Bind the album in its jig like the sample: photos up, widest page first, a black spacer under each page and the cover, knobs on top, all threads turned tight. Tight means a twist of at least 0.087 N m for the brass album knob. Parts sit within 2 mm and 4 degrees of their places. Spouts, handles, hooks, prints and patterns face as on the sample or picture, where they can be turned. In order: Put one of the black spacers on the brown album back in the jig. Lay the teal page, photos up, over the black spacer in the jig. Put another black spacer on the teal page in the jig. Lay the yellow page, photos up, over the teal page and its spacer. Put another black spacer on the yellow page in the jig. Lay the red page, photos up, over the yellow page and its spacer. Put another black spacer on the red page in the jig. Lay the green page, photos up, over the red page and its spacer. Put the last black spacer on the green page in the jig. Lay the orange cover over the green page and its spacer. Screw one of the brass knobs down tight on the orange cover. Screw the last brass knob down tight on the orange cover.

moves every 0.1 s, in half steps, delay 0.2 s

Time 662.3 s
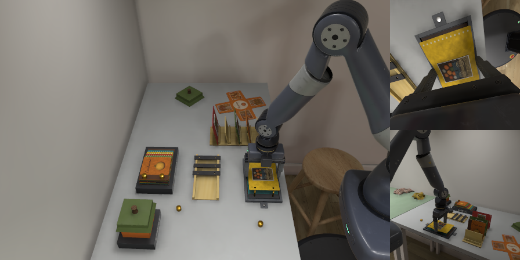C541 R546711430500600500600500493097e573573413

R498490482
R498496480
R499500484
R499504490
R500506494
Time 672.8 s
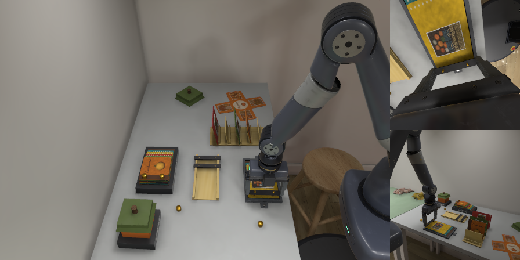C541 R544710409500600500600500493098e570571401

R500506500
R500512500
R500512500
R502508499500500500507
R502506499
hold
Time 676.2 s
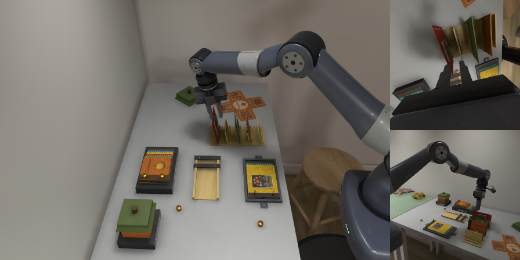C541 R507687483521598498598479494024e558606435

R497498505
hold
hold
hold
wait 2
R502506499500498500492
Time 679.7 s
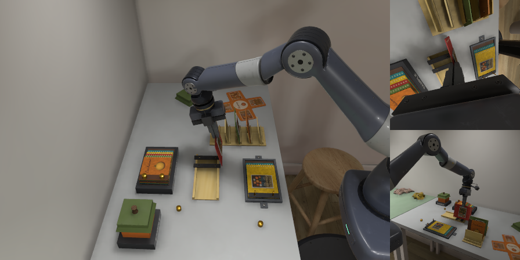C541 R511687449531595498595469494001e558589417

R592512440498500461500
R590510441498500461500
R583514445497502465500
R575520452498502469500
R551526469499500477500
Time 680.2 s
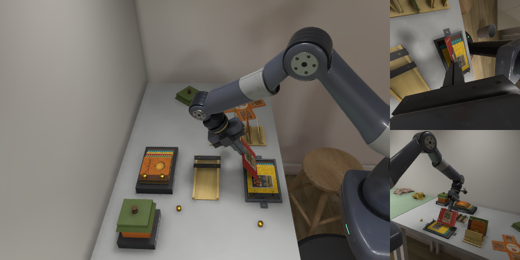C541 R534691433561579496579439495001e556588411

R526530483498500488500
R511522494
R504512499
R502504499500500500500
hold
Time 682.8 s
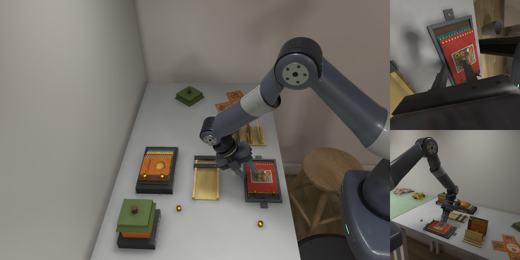C541 R536709429547588497588453494047e557587411

R523502499502500539540
R523506499502500537539
R521506501502500533500
R519506500502500527500
R518506498500500519500
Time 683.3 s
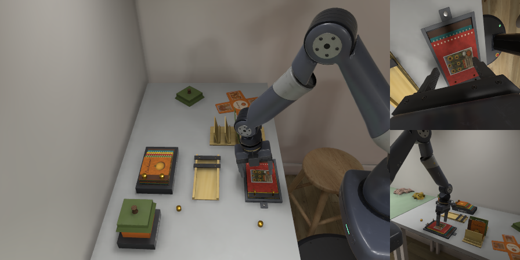C541 R542709428513599499599487494092e569575412

R515506499499500511500
R511504501500500506500
R504500501501500502500
hold
hold
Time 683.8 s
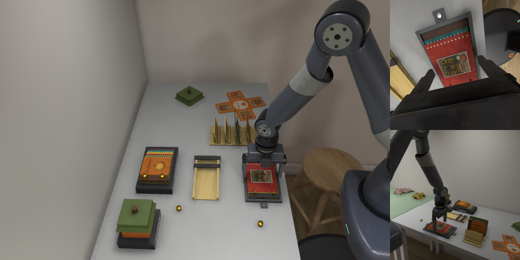C541 R545711428500600500600500494108e572574413

R502500499
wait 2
R501500497
hold
R500500500
hold
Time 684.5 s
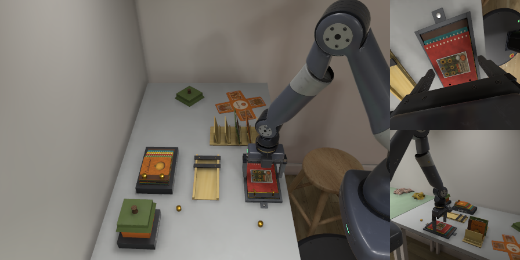C541 R545711428500600500600500494108e572574413

hold
R500504500
R497510499500500500497
R497508499
R500504500500500500497
hold
R500500500501500502497
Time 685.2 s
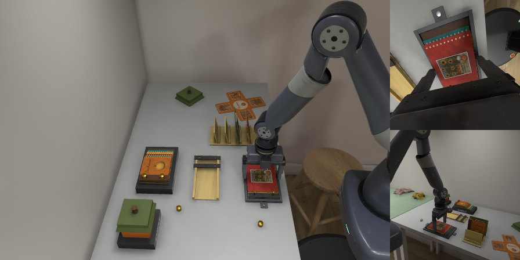C541 R545713428501600500600499494103e571575413

hold
R502500499500500500497
hold
hold
hold
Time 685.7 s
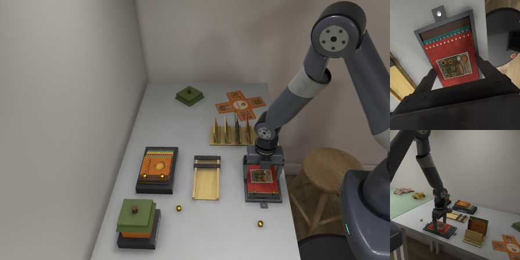C541 R545713428500600500600500494097e571575413

hold
hold
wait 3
R500496500
R500490500
R501480497
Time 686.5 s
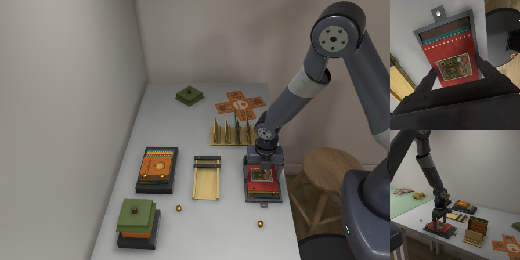C541 R545713428500600500600500494097e571575413

R503474495
R503480489
R503490482
R502498480
R501500485
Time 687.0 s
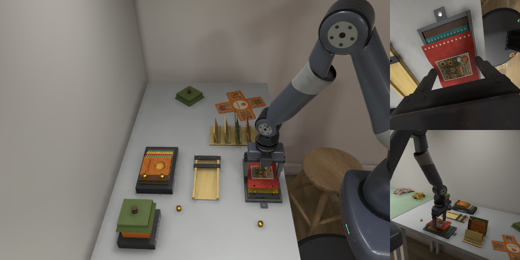C541 R545708426500600500600500494097e574572410

R501502489
R501504496
R501508497
R502508499
R502508499
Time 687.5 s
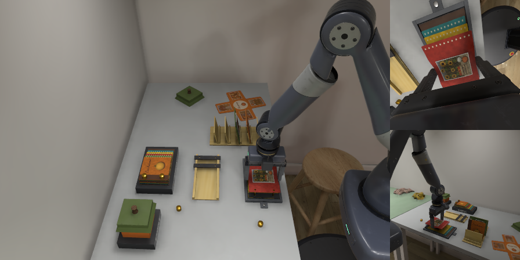C541 R545709423500600500600500494097e573572409

R503508501
R501508502
R500506500
R500506500
hold
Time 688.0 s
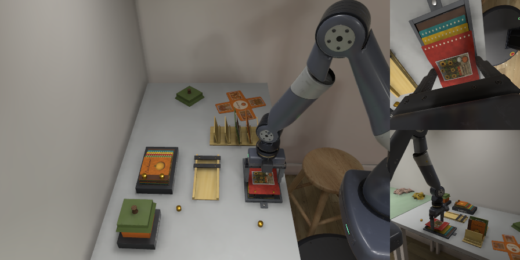C541 R545711423500600500600500494097e571574410

hold
R502500499
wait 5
R500500500
R500502500
hold
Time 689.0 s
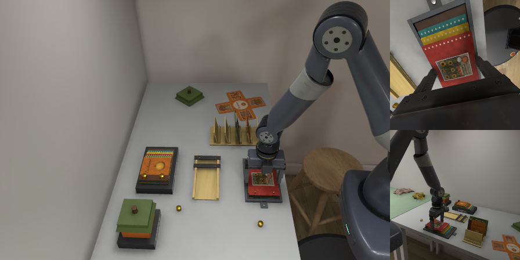C541 R545712423500600500600500494097e570574410

R502502499500500500508
hold
hold
hold
hold
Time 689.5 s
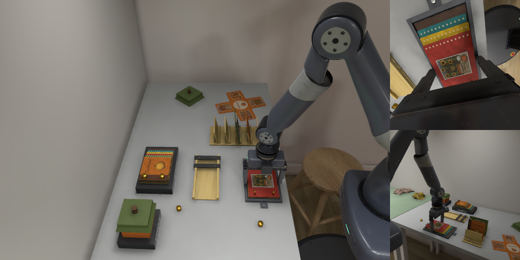C541 R545713423500600500600500494105e570574410

R501500502
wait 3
R502488499
R498478501
R487466506
R469462514
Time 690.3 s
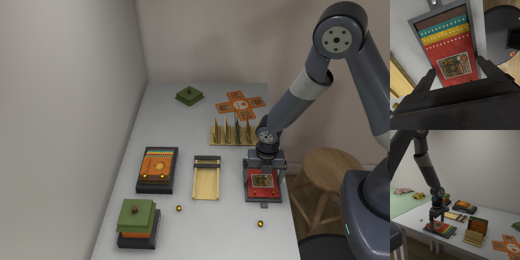C541 R545711423500600500600500494105e572573410

R445470524
R423484534
R412496540
R406500541
R406502541
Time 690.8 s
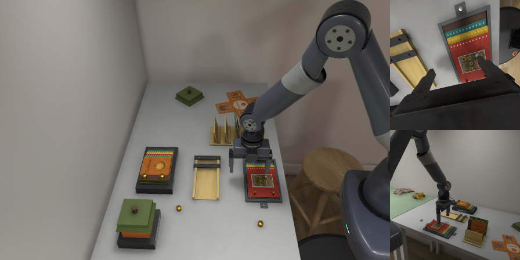C541 R529705430500600500600500494105e569575410

R406506541
R413510537
R419512535
R439510526
R461506517
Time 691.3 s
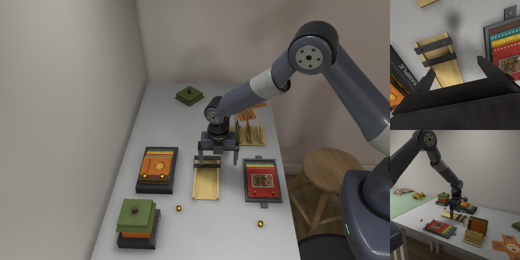C541 R506707440501600499600499494105e560586414

R482502508
hold
hold
hold
hold
hold
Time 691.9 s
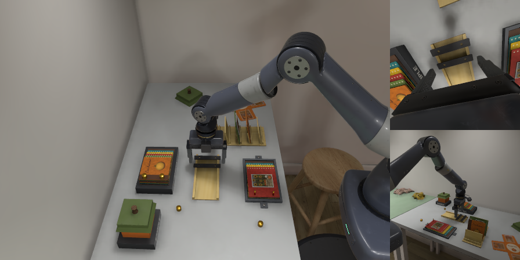C541 R499708444500600500600500494105e555593417

R503496501
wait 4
R500498500
hold
hold
hold
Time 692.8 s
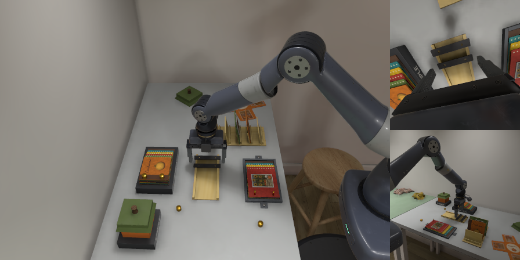C541 R498708444500600500600500494105e555593417

R502508499
R502516499
R500522500
R500524500
R502520499
R502512499
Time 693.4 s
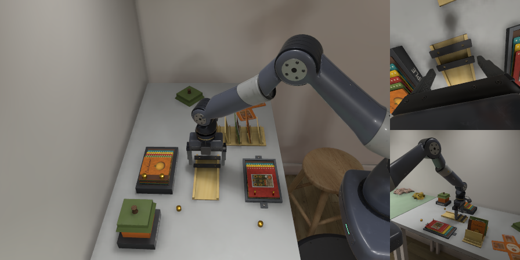C541 R498712444500600500600500494105e554595417

hold
hold
R502498499500500500497
hold
R502500499500500500497
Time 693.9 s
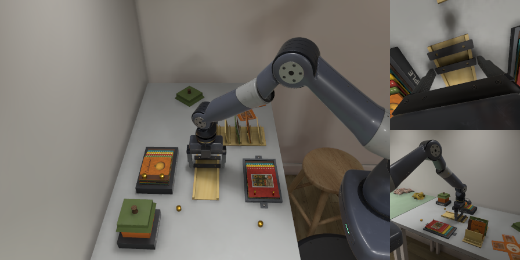C541 R498714444500600500600500494104e553597418

R502500499500500500497
hold
R502498499500500500497
hold
R502498499500500500497
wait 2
R506488498
R513478494
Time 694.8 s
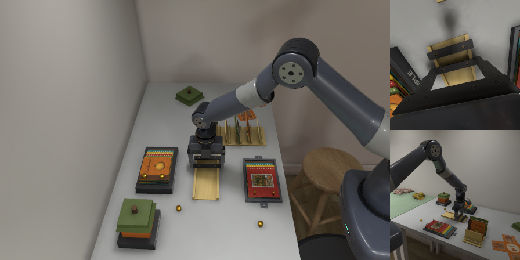C541 R498714444501600500600499494098e553597418

R529466480
R546458466
R567464448
R581478440
R588488435500500500500
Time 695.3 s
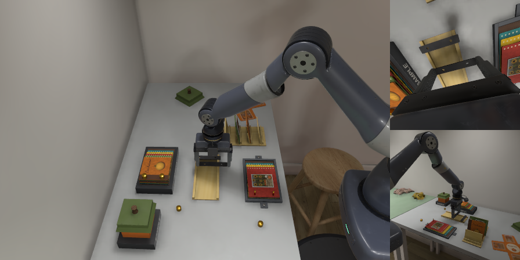C541 R508706436500600500600500494098e560585413

R591492432
R591496432
R587498438
R582502442
R573504447
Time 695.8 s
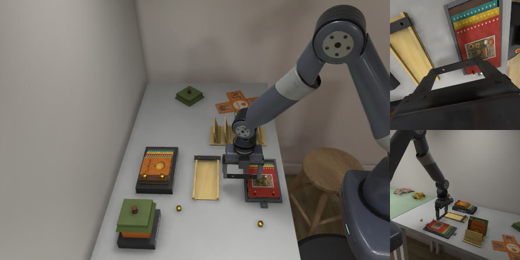C541 R529705420500600500600500494098e568574406

R554506459
R536504474
R519502487
hold
hold
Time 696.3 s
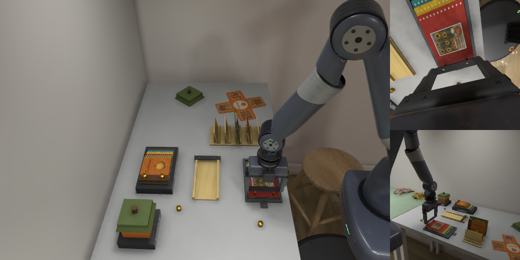C541 R544706409500600500600500494098e574568399

hold
hold
hold
hold
R500500500
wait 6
R501500502
R501502502
R501506502
R500508500
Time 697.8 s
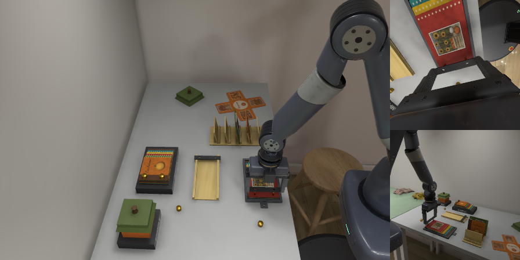C541 R544706409500600500600500494098e573569400

R502510499
R502510499
R501508502
R501508502
R502508499
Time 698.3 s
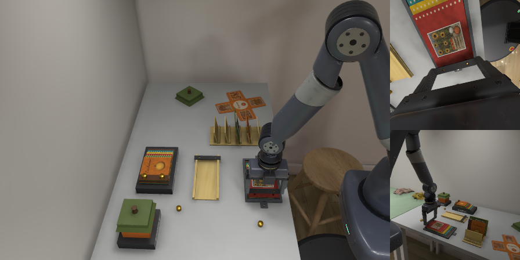C541 R544708409501600500600499494098e571571400

R502506499
hold
hold
hold
R500502500
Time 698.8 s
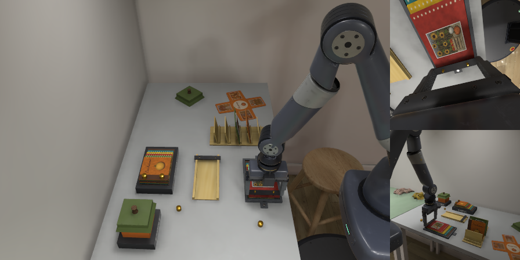C541 R544710409501600500600499494098e570571401

R500506500
R500508500
R502506499500500500507
hold
R503500501
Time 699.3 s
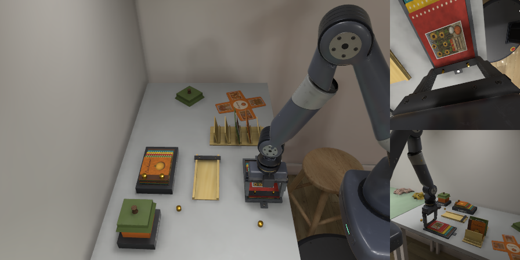C541 R544712409501600500600499494102e569573401

hold
hold
hold
R500488500
R501474502
R498452513
